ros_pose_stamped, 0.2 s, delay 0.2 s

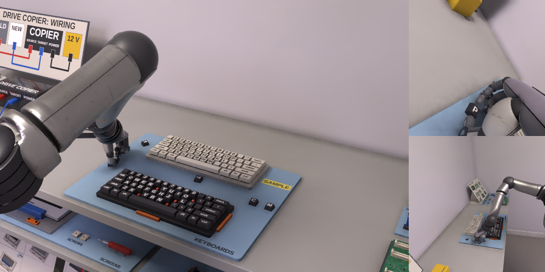R 524 36 8, 1 0 -100, 93 36 0, 14, tips 15 21 91, 14 58 92, 5 37 62, -8 34 55. Base. Camera -289 -711 671, 75 45 -48, 50 -87 -2
pose: {position: {x: 0.5244, y: 0.0360, z: 0.0081}, orientation: {x: 0.564, y: 0.826, z: 0.001, w: 0.002}}
gripper: {position: 0.0138}
thumb: {thumb_x: 0.0145, thumb_y: 0.0207, thumb_z: 0.0909}
index: {index_x: 0.0143, index_y: 0.0575, index_z: 0.0916}
middle: {middle_x: 0.0054, middle_y: 0.0367, middle_z: 0.0622}
ring: {ring_x: -0.0081, ring_y: 0.0337, ring_z: 0.0552}
base: {forward: 0.0000, left: 0.0000, turn_left: 0.000}

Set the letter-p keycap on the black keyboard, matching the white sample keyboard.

pose: {position: {x: 0.5243, y: 0.0366, z: 0.0086}, orientation: {x: 0.564, y: 0.826, z: 0.001, w: 0.002}}
gripper: {position: 0.0063}
thumb: {thumb_x: 0.0145, thumb_y: 0.0258, thumb_z: 0.0909}
index: {index_x: 0.0143, index_y: 0.0525, index_z: 0.0916}
middle: {middle_x: 0.0054, middle_y: 0.0367, middle_z: 0.0623}
ring: {ring_x: -0.0081, ring_y: 0.0334, ring_z: 0.0546}
base: {forward: -0.0001, left: 0.0001, turn_left: 0.000}
